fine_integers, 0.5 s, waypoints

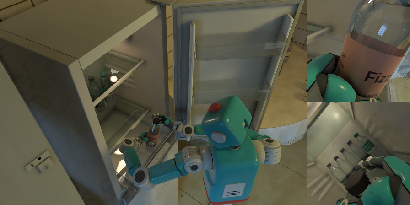R 290 279 1267, -27 92 28, 96 28 3, 45, tips 10 3 82, 15 58 83, 4 58 82, -6 27 43, -14 25 39. L 286 298 1134, -5 -87 -48, -100 4 2, 47, tips 9 -2 82, 13 -60 84, 3 -57 84, -8 -59 81, -19 -60 72. Camera -506 291 2143, 73 -1 -69, -8 -99 -7
29042,27922,126664,-7994,-11105,-11184,4479,969,347,8163,1526,5807,8268,401,5824,8243,-620,2692,4310,-1364,2521,3917,28578,29754,113434,15366,-15819,8797,4662,927,-231,8190,1297,-6049,8365,277,-5718,8394,-793,-5919,8066,-1906,-6005,7175

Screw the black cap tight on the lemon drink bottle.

28933,27830,126693,-7928,-11131,-11089,2495,973,1298,8169,1524,4771,8270,397,4790,8247,-622,2702,4332,-1341,2524,3923,28417,29843,113554,14824,-16097,8236,3185,1269,-4902,6587,1323,-4631,8436,281,-3960,7907,-719,-4920,7976,-1845,-5627,7260
